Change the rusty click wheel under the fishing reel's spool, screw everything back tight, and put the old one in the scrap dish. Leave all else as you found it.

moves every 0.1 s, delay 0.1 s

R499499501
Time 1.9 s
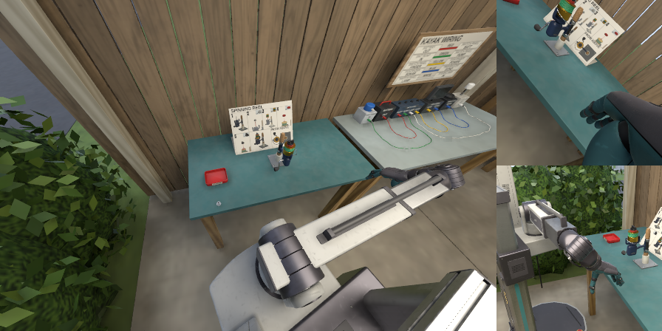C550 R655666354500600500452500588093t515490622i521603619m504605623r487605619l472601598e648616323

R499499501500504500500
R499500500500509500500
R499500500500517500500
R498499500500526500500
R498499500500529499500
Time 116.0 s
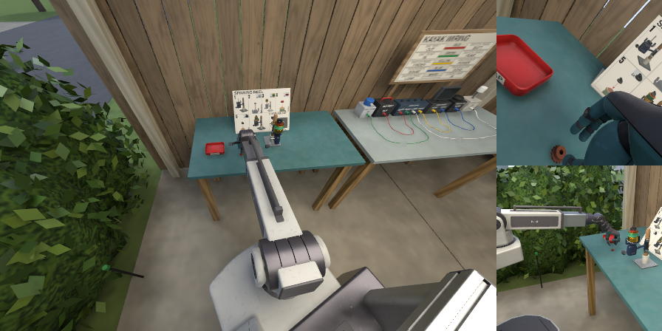C551 R486693444500600500480500598027t515527622i524569623m506569623r492532578l482532571e499639393

R500505500
R500512501
R500518502
R500520502
R500516500
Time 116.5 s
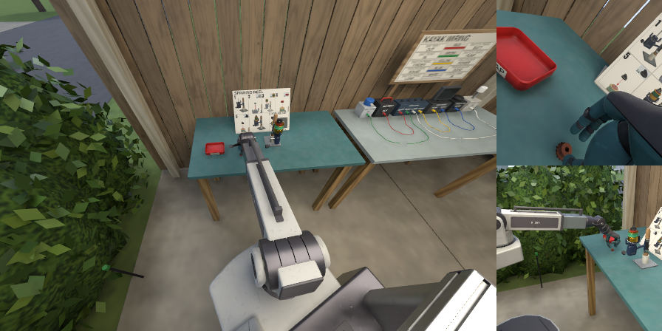C551 R486699444500600500480500598027t515527622i524569623m506569623r492532578l482532571e499642394

R500511500
hold
R500502501
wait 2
Rt500502500i500496500m500498500
Rt500505500i500493499m500494500
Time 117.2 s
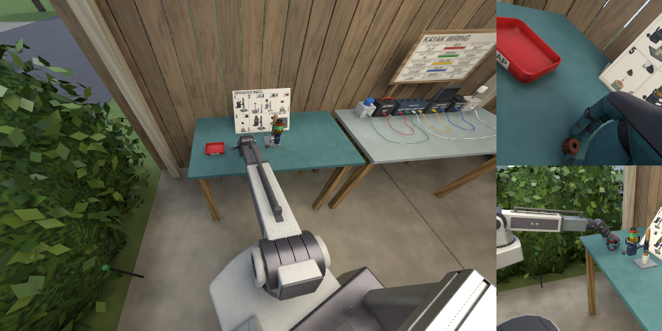C551 R486703444500600500480500598027t515527622i524569623m506569623r492532578l482532571e499647394

R499500500i500492499
Rt500504500m500494500
Rt500504500
Rt500504499i499500500m500497499r500499499l501500500
Rt501514495i498495499m499493497r500499496l501500497
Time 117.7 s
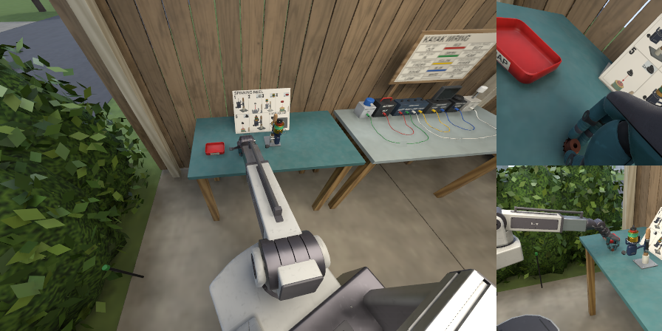C551 R486703444500600500480500598013t516533622i524561622m506561623r492532578l482532571e499647394

Rt502522490i498490497m499488494l502499496
Ri498488497r500499496
Rt501518493r500499496l502500496
Rt501516494i498489497m500489496r500499496l502499496
Rt501512495i499494498m500493497r500499496l501499496
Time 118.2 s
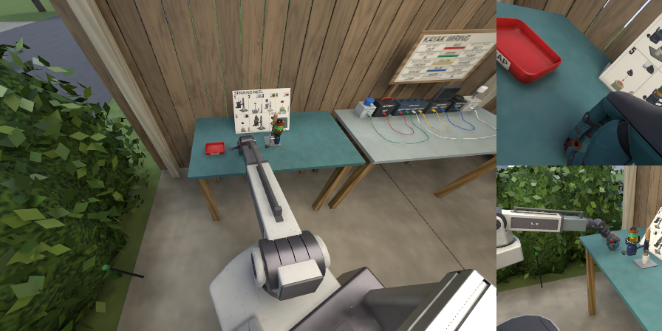C551 R486703444500600500480500598008t516537621i523559622m506560622r492530574l483531566e499647394

Rt501506498i500498500m500496499r500499496l501499496
R500499501t500503499i500499500m500498499r500499496
R500492501t500502500i500501500m500499500r500499496l500501499
R500485500r500500497l500501501
R500483500r499501499l500501502
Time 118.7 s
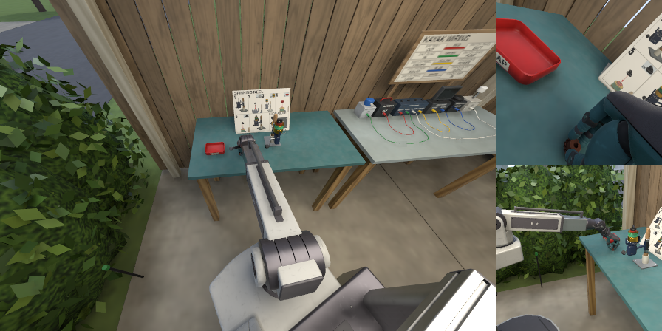C551 R486702444500600500480500598011t515534622i524560622m506560623r492529569l484530560e499646394

R500485501t500502499r499501501l500501503
R500492501t500501499m500499499r500501502l500501504
Rr500500502l500500504
Rr500500502l500500504
Rt500504499i500498500m500497499r499500500l501500502
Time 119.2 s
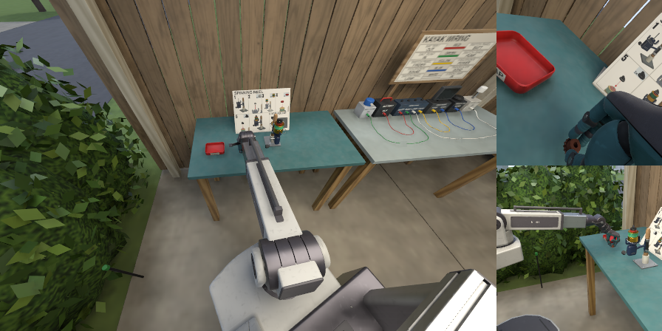C551 R486696444500600500480500598012t515534622i524560622m506560623r492530571l483531563e499641394

R499499500t501508498i499496499m500496499r500500497l501500499
R493497501500499500500r500499496l501500497
R484494503500498500500t501508498i499496499m500495499r500499496l501500496
R472490505500496500500m500495498r500499496l501500496
R463486506500495500500r500499496l501500497
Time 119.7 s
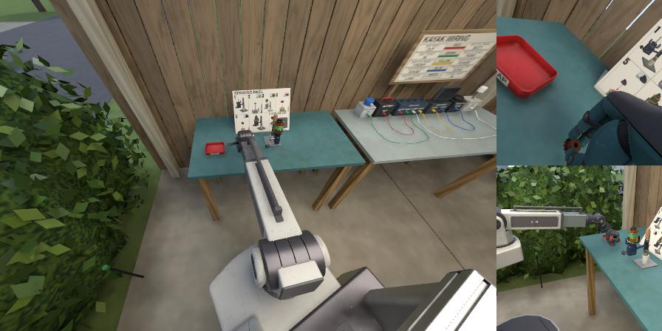C551 R482694445500600500479500598010t515535622i523560622m506560623r492529570l483531561e496639394

R457484506500494500500r500500496l501500497
R455483507500494500500t500506498m500496498l501500499
R454483507500494501500
R456483507500493501500i500497499m500497499r500501498l501500501
R461485506500494501500
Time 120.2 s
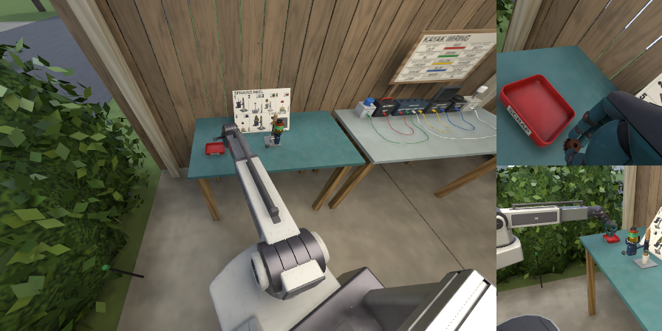C551 R460686448501600500468500595010t515535622i523560622m506559623r492529566l483531558e479632400

R467488505500495500500t500507498m500496499
R477491504t500508497i499496499m500495498
R486495502500498501500t501509497
R494498501r499500498l500501500
R498499501
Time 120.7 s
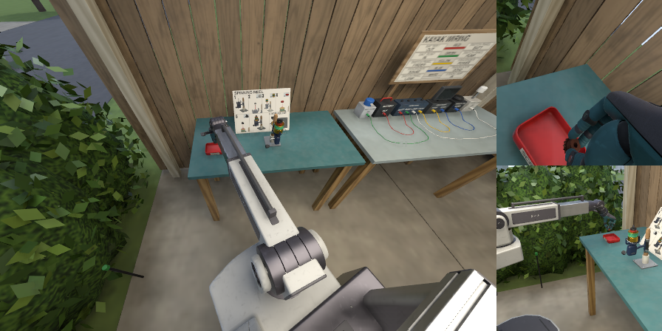C551 R444680451500600500461500592010t515535622i524560622m507559623r492529565l483531558e467627404

hold
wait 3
R501500500
R502500500
hold
hold
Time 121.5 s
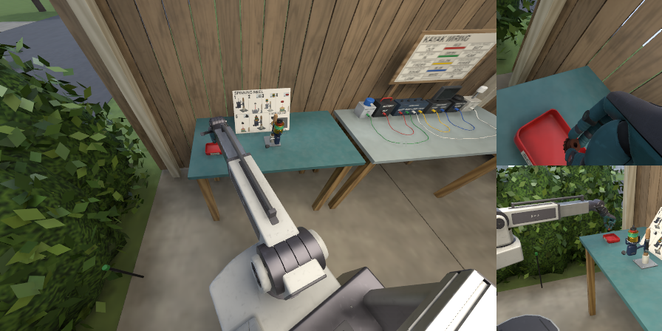C551 R444680451500600500461500592010t515535622i524560622m507559623r492529564l483532557e467627404

hold
R498508504
R496518508
R494529513
R494535515
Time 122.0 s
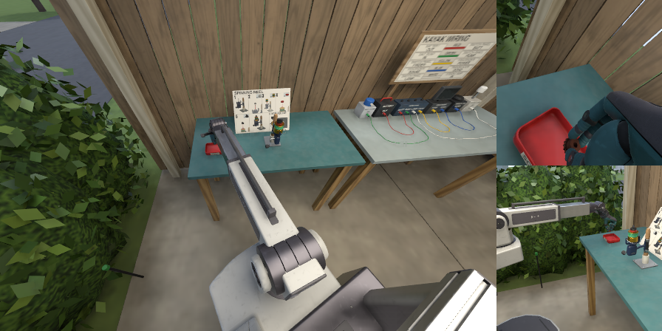C551 R443685453500600500461500592010t515535622i524560622m507559623r492529564l483532557e466630405

R495536511
R498531505
R499523502
R500516501
R500508500
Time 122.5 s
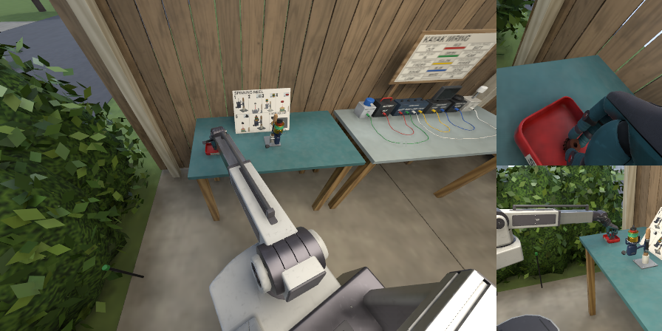C551 R441701457500600500461500592010t515535622i524560622m507559623r492529564l483532557e464645410

hold
R501501500
hold
Rt500506498i499497499m500496498l501500500
Rt500502500i500499500m500499500r500500499l501500500
R500500500t500499500i500501500m500501500r500500501l500500501
Rr500500501l500500501
R500499501t500499500i500501500m500501500r499500500
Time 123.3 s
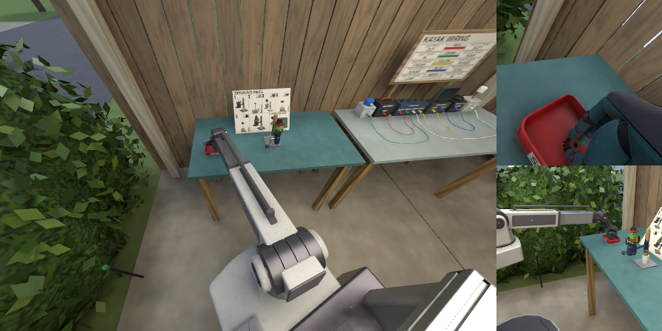C551 R441702457500600500461500592011t515534622i524561623m507560623r492529565l483531557e464647410

R500492501t500499500i500502500m500501500r500500499
R501481500t500497500i501506501m500503500
R501467498t500493500i500507500m500508500r500500503l500500504
R502456496t500493500i500507500m500508500r500501507l500500505
R504451493i499505500l500500508
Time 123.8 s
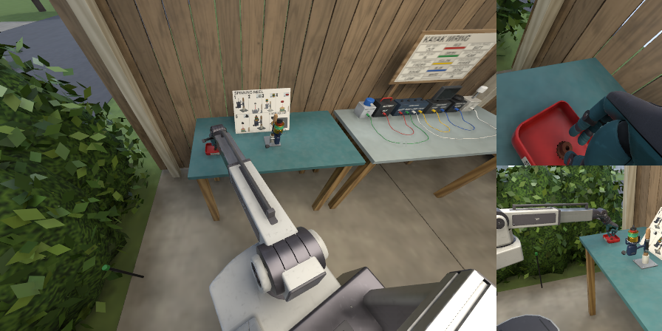C551 R441694456500600500461500592020t515530622i525566623m507564623r492529566l482531558e465640409

R505451490i499502499r500502505l500500504
R505456489t500499500i500500499r499501506l501500506
R505463490l500501506
R504474493r500500504l500500504
R502484496l500501502
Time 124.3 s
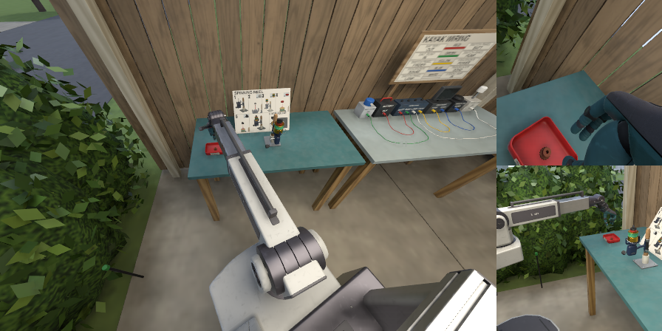C551 R443670451500600500461500592029t515526622i524570623m507570623r491531576l482531568e467619404

R501492498l500501502
hold
hold
hold
hold
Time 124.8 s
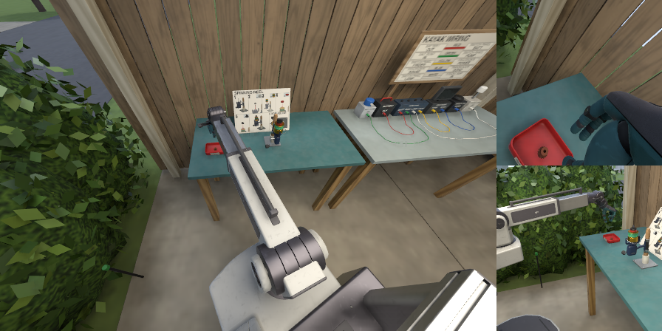C551 R444665450500600500461500592030t515525622i524570623m507570623r492531578l482532570e467615402

hold
hold
hold
hold
hold
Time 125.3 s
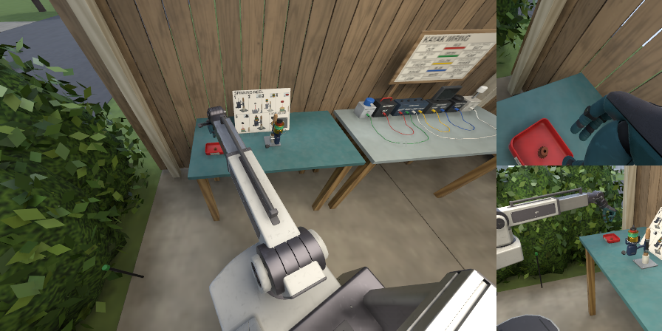C551 R444665450500600500461500592030t515525622i524570623m507570623r492531578l482532570e467615403

done
